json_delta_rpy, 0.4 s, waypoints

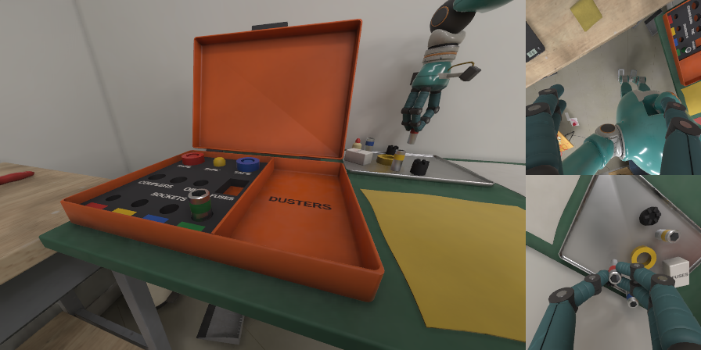R 251 -715 1009, -1 -1 -100, 40 92 -1, 7, tips 0 -13 145, 12 11 146, -12 11 146. L 290 233 1353, 0 0 -100, 0 -100 0, 126, tips 0 75 145, 12 -74 147, -12 -74 147. Base. Head -43 23. Camera 176 -63 1071, 67 -63 -39, -68 -73 0

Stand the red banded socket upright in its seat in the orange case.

{"right": {"position": {"x": -15.6, "y": 84.8, "z": 15.8}, "rotation": {"roll": 0.2, "pitch": 0.3, "yaw": 8.8}, "grip": 0.00, "thumb": {"thumb_x": 0.0, "thumb_y": 14.1, "thumb_z": -7.0}, "index": {"index_x": 0.0, "index_y": -12.0, "index_z": -4.8}, "middle": {"middle_x": 0.0, "middle_y": -10.0, "middle_z": -5.0}}, "left": {"position": {"x": -0.1, "y": 0.4, "z": -0.1}}, "base": {"forward": 0.0, "left": 0.1, "turn_left": 0.0}}
